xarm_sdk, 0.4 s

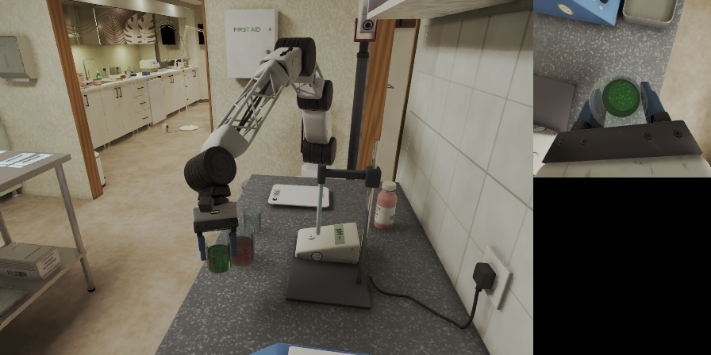R 1117 -212 126, 54 22 -81, 38 -93 0, 55. Camera 1686 -12 553, -91 -15 -39, -16 99 -1
arm.set_servo_cartesian([1117.2, -212.5, 126.5, 179.9, -35.9, 22.3])
arm.set_gripper_position(493)

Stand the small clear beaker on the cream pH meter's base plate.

arm.set_servo_cartesian([1058.1, -149.9, 127.0, 180.3, -36.2, 27.0])
arm.set_gripper_position(326)
